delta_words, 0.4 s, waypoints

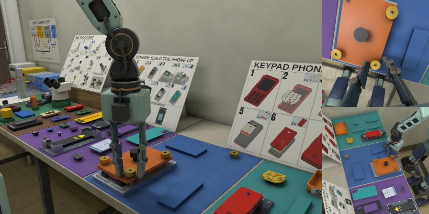R -80 305 568, -1 100 0, 98 1 -19, 39. Base. Camera 366, -1 27 96, 100 3 0

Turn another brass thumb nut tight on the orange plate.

R up 1 tipaway 1 ccw 52 B500500500
